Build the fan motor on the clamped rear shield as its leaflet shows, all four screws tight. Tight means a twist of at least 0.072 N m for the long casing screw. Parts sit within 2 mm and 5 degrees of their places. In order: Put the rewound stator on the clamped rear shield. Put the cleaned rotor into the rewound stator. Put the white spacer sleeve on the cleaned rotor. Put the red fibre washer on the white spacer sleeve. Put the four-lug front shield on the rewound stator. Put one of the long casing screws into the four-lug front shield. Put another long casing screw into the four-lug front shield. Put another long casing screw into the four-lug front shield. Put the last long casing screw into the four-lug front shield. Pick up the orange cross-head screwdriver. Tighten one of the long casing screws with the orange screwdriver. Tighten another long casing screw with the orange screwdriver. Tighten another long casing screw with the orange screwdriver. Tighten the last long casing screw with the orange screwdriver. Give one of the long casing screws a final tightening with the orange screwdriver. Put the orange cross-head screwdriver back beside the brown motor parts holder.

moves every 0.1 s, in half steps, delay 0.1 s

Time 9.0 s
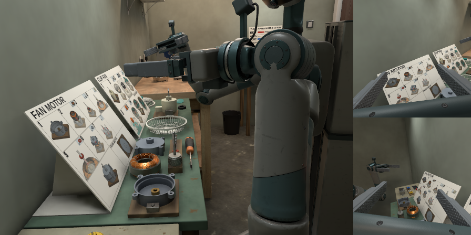C518 R483509512473507404408527528128e537576602 L485512389424507564564500576128e536591335

R504498502 L504498502
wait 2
R501500501e503500497 Le501502507
R501500501e506500497 L501498501
Re509500498
Re509498498 Le503504516
Re511496498 Le505504517
Re513496496 L504500502e506504522
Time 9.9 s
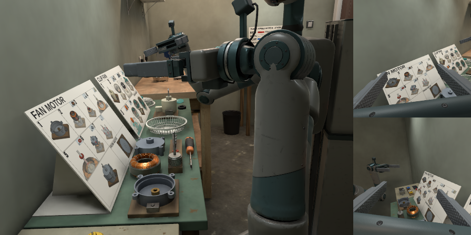C518 R483509512473507404408527528128e538576601 L485512389424507564564500576128e536591337

Re516494497 Le509504524
Re517494495 Le510502529
Re520492495 Le510502532
Re522492494 Le512502535
Re523490495 Le515500538
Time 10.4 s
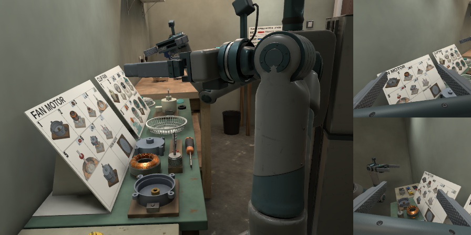C518 R483509512473507404408527528128e541575601 L485512389424507564564500576128e538592342

R504500502e524488494 Le515500540
Re526486493 Le516498545
Re529486493 Le519496548
Re530484492 Le522494551
Re530482492 Le523494552
